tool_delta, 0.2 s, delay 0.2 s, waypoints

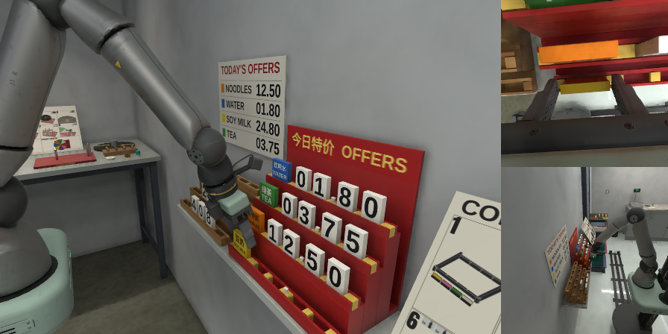R -21 337 604, 29 94 18, 53 0 -85, 65. Base. Camera 408, 0 28 96, 100 0 0

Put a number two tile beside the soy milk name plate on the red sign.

R528477433499500500501 B500500500
